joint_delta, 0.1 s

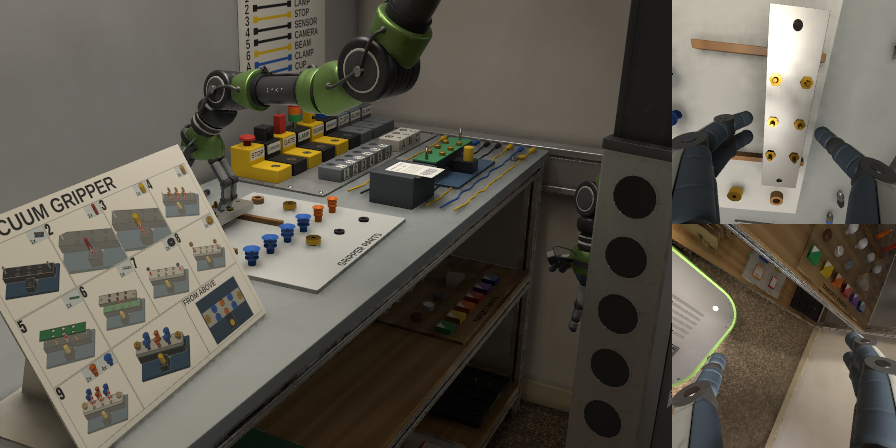R joints 14 -34 74 14 -48 15, 147 -236 720, 44 -24 -87, 64 -60 49, 126, tips 0 -75 146, 12 74 147, -12 74 147. L joints 6 24 59 -11 -45 -163, 663 302 934, -2 0 -100, 95 32 -2, 67, tips 0 43 145, 12 -42 146, -12 -42 147. Torso joints 823. Base. Camera -559 1176 1440, 66 -67 -35, -71 -70 1

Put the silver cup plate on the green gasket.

Rt500500500i500500500m500500500 L498506482501511498501t500501500i500500500m500500500 B500500500
